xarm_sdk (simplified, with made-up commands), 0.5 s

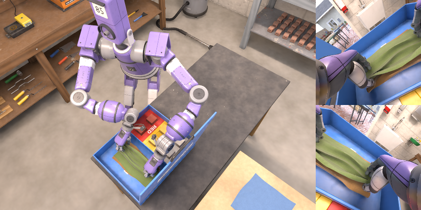R 479 64 30, 0 0 -100, 86 -50 0, 30, tips 15 24 125, 24 69 126, 7 69 125, -10 40 66. L 585 246 31, 0 0 -100, -86 50 0, 30, tips 15 -24 124, 23 -69 125, 6 -69 125, -10 -40 66. Base. Camera 967 437 1300, -53 -17 -83, -22 97 -6
right.set_servo_cartesian([478.9, 63.9, 30.0, -180.0, -0.2, 59.7])
right.set_gripper_position(264)
right.move_thumb(14.7, 24.2, 124.5)
right.move_index(23.6, 68.8, 125.7)
right.move_middle(6.6, 69.3, 125.1)
right.move_ring(-9.9, 40.0, 65.7)
left.set_servo_cartesian([584.5, 245.6, 30.5, 180.0, 0.1, -120.1])
left.set_gripper_position(265)
left.move_thumb(14.7, -24.4, 124.2)
left.move_index(23.4, -69.3, 125.4)
left.move_middle(6.4, -69.4, 125.4)
left.move_ring(-9.8, -40.4, 66.2)
base.move(0.0, 0.0, 0.0)

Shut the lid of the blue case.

right.set_servo_cartesian([451.6, 79.6, 42.1, -180.0, -0.2, 59.8])
right.move_thumb(14.6, 24.5, 124.6)
right.move_index(23.6, 68.9, 125.6)
right.move_middle(6.5, 68.8, 125.5)
right.move_ring(-9.9, 40.7, 65.3)
left.set_servo_cartesian([557.2, 261.0, 42.6, 180.0, 0.1, -120.1])
left.set_gripper_position(266)
left.move_thumb(15.5, -24.8, 124.2)
left.move_index(23.6, -68.7, 125.3)
left.move_middle(6.4, -69.0, 125.2)
base.move(-0.2, 0.1, 0.0)
